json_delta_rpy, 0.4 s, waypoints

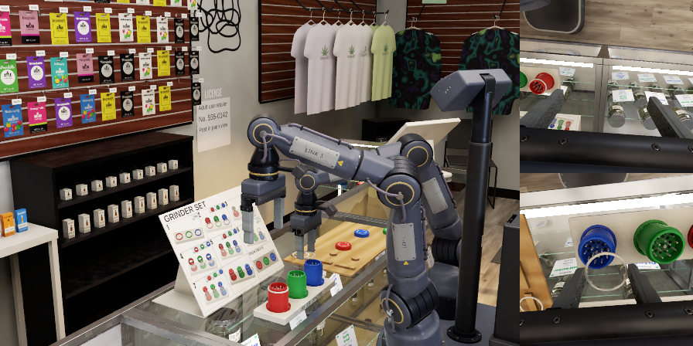R 427 66 117, 0 -1 -100, -1 100 -1, 56. L 309 472 323, 0 0 -100, 0 100 0, 110. Base. Camera -368 1510 748, 54 -81 -23, -83 -55 0

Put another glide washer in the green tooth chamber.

{"right": {"position": {"x": -18.5, "y": 83.5, "z": -9.1}, "rotation": {"roll": 0.3, "pitch": 0.0, "yaw": 0.0}, "grip": 0.49}, "left": {"position": {"x": -0.2, "y": 0.3, "z": -0.1}}, "base": {"forward": 0.0, "left": -0.1, "turn_left": 0.0}}
